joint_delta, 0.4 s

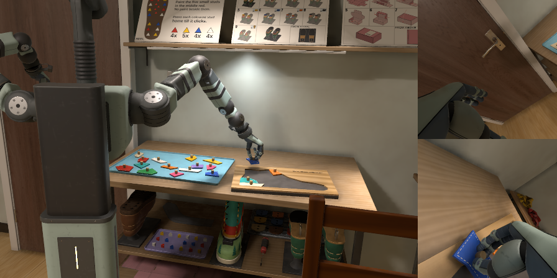R joints 123 26 -31 89 13 -6 41, 424 -609 852, -2 2 -100, 16 -99 -3, 8, tips 12 26 104, 20 47 105, 5 47 105, -9 34 53. L joints 167 59 45 121 72 -12 -34, 440 298 1117, 0 0 -100, -100 0 0, 81, tips 13 10 103, 18 -89 104, 3 -89 105, -11 -90 102. Torso joints 705. Base. Camera -1144 -366 1364, 96 -2 -26, -2 -100 2

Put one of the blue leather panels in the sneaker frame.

R516496525579622449691498t500501499i500499500m500500500r500500500 L499499500499499500500500 B500500500
